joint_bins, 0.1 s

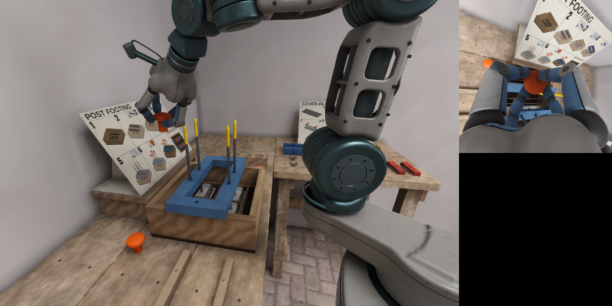R joints 27 -48 -13 113 32 40 97, 625 -69 367, 65 -19 -74, -28 -96 0, 40, tips 0 -28 156, 20 0 154, 0 31 157, -24 0 155. Torso joints 596. Base. Camera 235 330 470, 41 -83 -37, -90 -43 -3

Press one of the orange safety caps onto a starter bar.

140 129 119 132 115 133 124 40 128 128 128 128 128 128 128 128 128 128 128 128 128 128 128 128
